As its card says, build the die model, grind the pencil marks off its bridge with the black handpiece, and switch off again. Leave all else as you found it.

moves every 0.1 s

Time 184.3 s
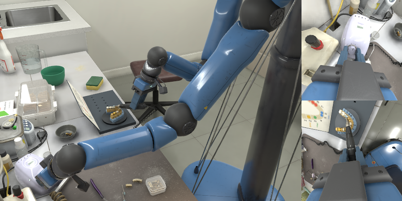C533 R482657485462592496552525582026e562638530 L415669401443572539551495586027e520620412

hold
hold
R500499501
hold
hold
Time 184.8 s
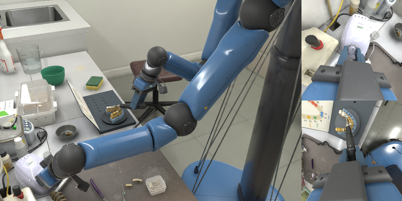C533 R482657485462592496552525582026e562638530 L415669401443572539551495586027e520620412

hold
R500500501
hold
R501500500
hold
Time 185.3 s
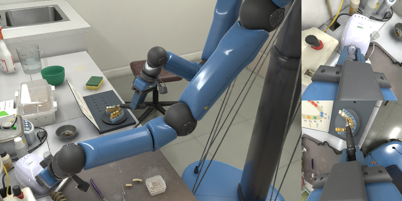C533 R482657485461592496552525582026e562639530 L415669401443572539551495586027e520620412

hold
hold
R500500501
hold
hold
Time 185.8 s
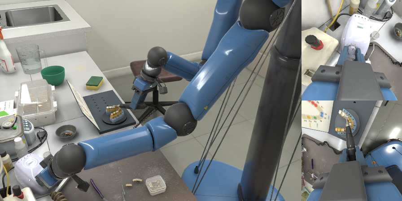C533 R482657485461592496552525582026e562639530 L415669401443572539551495586027e520620412

R501500500
hold
R500499500
hold
hold
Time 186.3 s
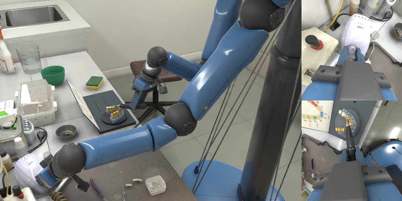C533 R482657485462592496552525582026e562638530 L415669401443572539551495586027e520620412

hold
hold
R500500501
hold
R501500500
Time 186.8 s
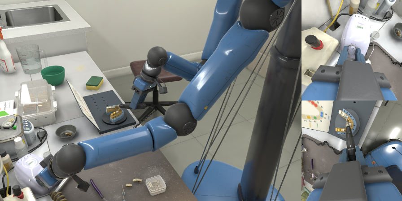C533 R482657485461592496552525582026e562639530 L415669401443572539551495586027e520620412

hold
hold
hold
R499500501
hold
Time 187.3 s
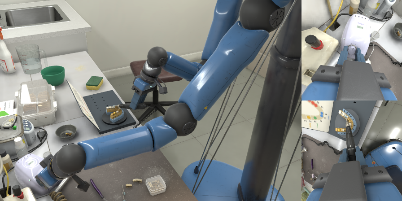C533 R482657485461592496552525582026e562639530 L415669401443572539551495586027e520620412

R500499500
R501499500
R501500500
hold
hold
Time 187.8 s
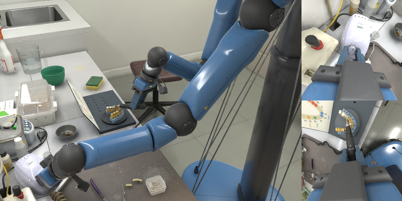C533 R482657485461592496552525582026e562639530 L415669401443572539551495586027e520620412

hold
R500499501
R500499500
hold
R501500500
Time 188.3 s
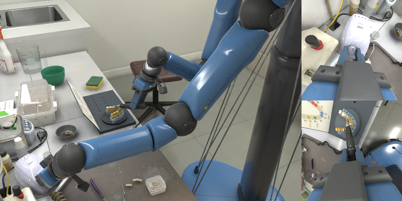C533 R482657485462592496552525582026e562638530 L415669401443572539551495586027e520620412

hold
R500500501
hold
hold
hold
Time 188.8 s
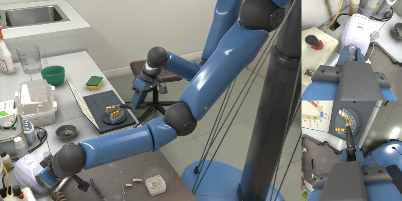C533 R482657485461592496552525582026e562639530 L415669401443572539551495586027e520620412

R498497500
R497494499
R496497499
R496502500
R498502501
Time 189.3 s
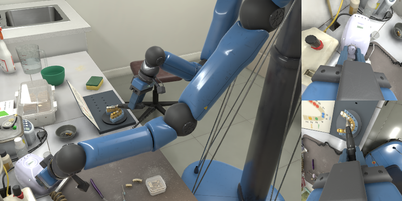C533 R480657484462592496552525582026e560638530 L415669401443572539552495586027e520620412

R500501501
hold
R500500501
R500500500
hold
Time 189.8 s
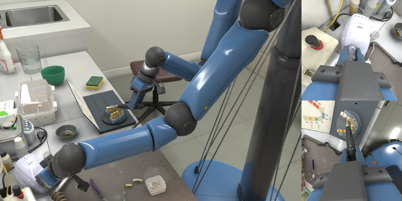C533 R480657485461592496552525582026e561638530 L415669401443572539551495586027e520620412

hold
hold
hold
hold
R500500501
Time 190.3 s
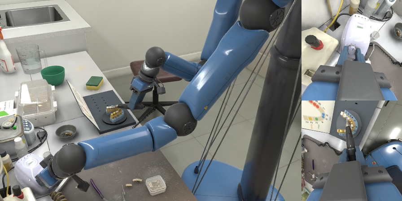C533 R480657485461592496552525582026e561638530 L415669401443572539551495586027e520620412

hold
R501500500
hold
hold
hold
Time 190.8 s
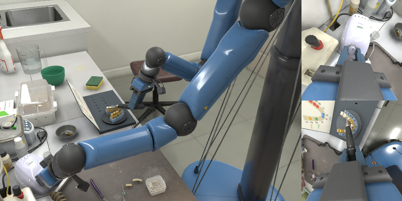C533 R480657485461592497552525582026e561638530 L415669401443572539551495586027e520620412

R499500501
hold
R500500500
R501500500
hold
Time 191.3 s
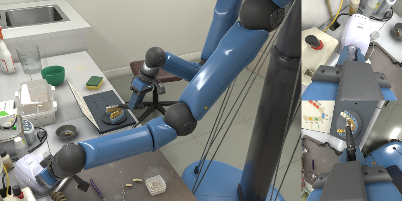C533 R480657485461592497552525582026e561638530 L415669401443572539551495586027e520620412

hold
hold
hold
R500499500
hold
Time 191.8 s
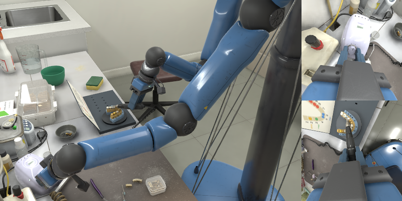C533 R480657485461592496552525582026e561638530 L415669401443572539551495586027e520620412

R501500500
hold
R500500500
hold
hold
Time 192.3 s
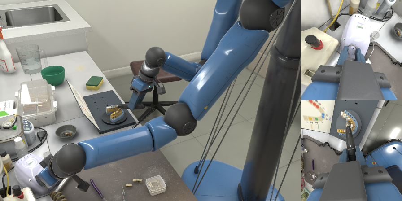C533 R480657484461592497552525582026e561638530 L415669401443572539551495586027e520620412

hold
hold
R500500501
hold
R501500500
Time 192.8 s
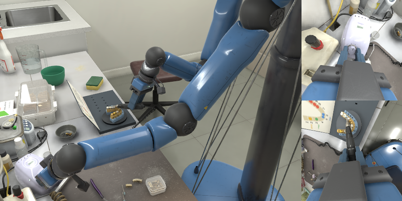C533 R480657485461592496552525582026e561638530 L415669401443572539551495586027e520620412

hold
hold
hold
R499497500
R498494500
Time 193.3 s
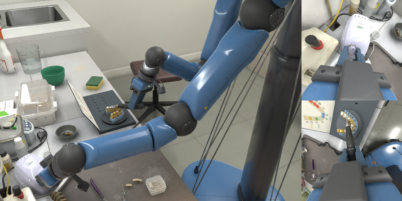C533 R480657484462592496552525582026e561638530 L415669401443572539551495586027e520620412

R495495500
R493499500
R495501500
R498502500
R500502500
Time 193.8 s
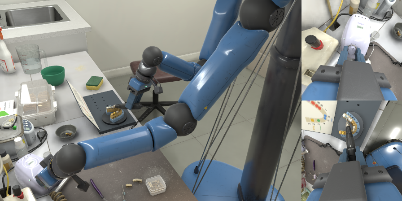C533 R478657484462592496552525582026e559637529 L415669401443572539552495586027e520620412

hold
hold
R500500501
hold
R501500500
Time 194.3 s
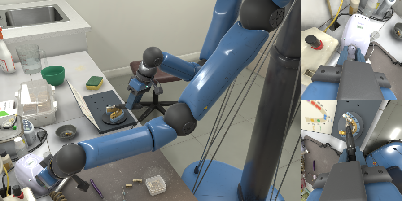C533 R478657484461592496552525582026e559638529 L415669401443572539552495586027e520620412

hold
hold
R500500501
hold
hold
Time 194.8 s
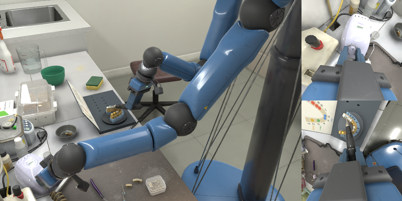C533 R478657484461592496552525582026e559638529 L415669401443572539552495586027e520620412

hold
hold
hold
R501499500
hold
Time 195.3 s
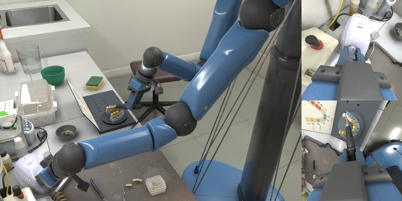C533 R478657484461592496552525582026e559638529 L415669401443572539552495586027e520620412

R500500500
hold
hold
R500500501
hold
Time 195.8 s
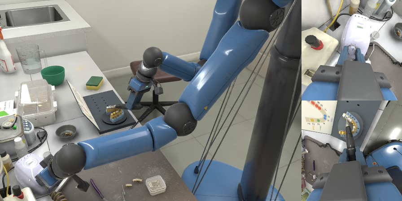C533 R478657484461592496552525582026e559638529 L415669401443572539552495586027e520620412

hold
R501500500
hold
hold
R500499501
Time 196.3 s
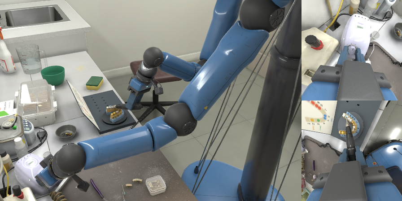C533 R478657484461592496552525582026e559638529 L415669401443572539552495586027e520620412

hold
hold
R500500500
hold
hold
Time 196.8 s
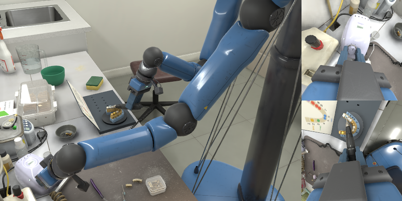C533 R478657484461592496552525582026e559638529 L415669401443572539551495586027e520620412

hold
hold
hold
hold
hold
